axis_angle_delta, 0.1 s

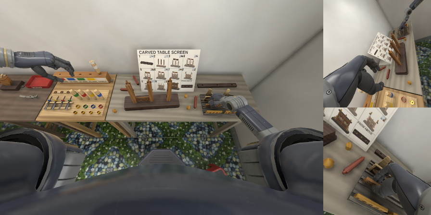R 473 -351 52, 1 0 -100, 100 -1 1, 4, tips 15 36 125, 25 54 126, 7 55 125, -10 40 64, -21 39 58. L 442 425 358, 12 -17 -98, -55 81 -21, 37, tips 15 -21 124, 23 -73 125, 6 -73 125, -10 -40 66, -21 -39 60. Base. Head 0 62. Camera 97 0 714, 47 0 -88, 0 -100 0

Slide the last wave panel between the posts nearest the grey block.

right position: 0.0 0.1 0.6; gripper: 0.0; thumb: 0.1 1.7 -0.6; index: -0.3 -1.0 -0.4; middle: -0.1 -0.6 -0.3; ring: 0.0 0.0 -0.3; little: 0.1 0.0 -0.2
left position: 0.0 0.0 0.0; gripper: 3.7; thumb: 0.0 -0.1 0.0; index: 0.0 0.0 0.0; middle: 0.0 0.0 0.0; ring: 0.0 0.0 -0.1; little: 0.0 0.0 0.0
base: 0.0 0.0 0.0
